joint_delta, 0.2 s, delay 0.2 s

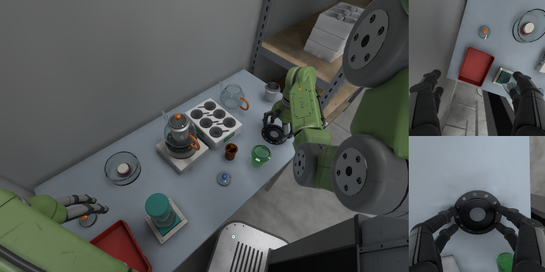R joints 76 -52 72 74 142 116 -74, 143 -455 28, 0 0 -100, -76 65 0, 74, tips 18 -45 147, 18 45 147, -18 45 147, -18 -45 147. L joints -5 -13 94 35 66 -155 154, 504 160 236, 0 0 -100, -13 -99 0, 126, tips 18 74 147, 18 -74 147, -18 -74 147, -18 74 147. Torso joints 777. Base. Camera 234 121 675, 21 -54 -81, -93 -38 1

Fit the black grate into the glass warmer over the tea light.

R501505491498506489505498t500502500i500498500m500498500r500502500 B500500500
